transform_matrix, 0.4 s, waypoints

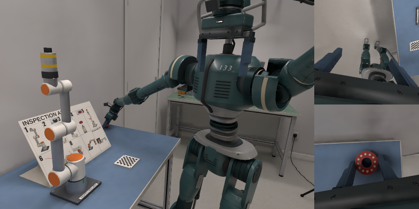R 212 -828 824, 33 -38 -87, -76 -65 0, 51. L 350 192 1322, 0 0 -100, 0 -100 0, 110. Base. Camera 778 482 1348, -61 -76 -25, -79 62 4
right matrix: 0.566 -0.757 0.326 0.212 -0.658 -0.653 -0.375 -0.828 0.497 -0.002 -0.867 0.824; gripper: 0.051
left matrix: 1.000 0.000 0.002 0.350 0.000 -1.000 0.001 0.192 0.002 -0.001 -1.000 1.322; gripper: 0.110
base: 0.000 0.000 0.000

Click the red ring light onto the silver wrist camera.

right matrix: 0.657 -0.651 0.379 0.226 -0.566 -0.759 -0.323 -0.772 0.498 -0.002 -0.867 0.951; gripper: 0.038
left matrix: 1.000 0.000 0.002 0.350 0.000 -1.000 0.000 0.193 0.002 0.000 -1.000 1.322
